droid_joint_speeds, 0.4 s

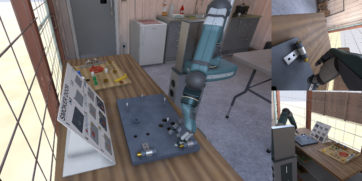R joints 46 38 98 1 -54, 502 -477 80, -14 -55 -82, 99 -9 -11, 26, tips 15 19 127, 14 78 128, 6 44 74. Torso joints 630. Base. Camera 888 -766 581, -80 26 -53, 30 95 1

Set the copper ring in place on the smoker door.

[0.00, 0.00, 0.00, 0.00, 0.00, 0.26, 0.000, -0.045, -0.008, 0.003, 0.035, -0.009, 0.000, 0.000, 0.000, 0.000, 0.000, 0.000, 0.000]
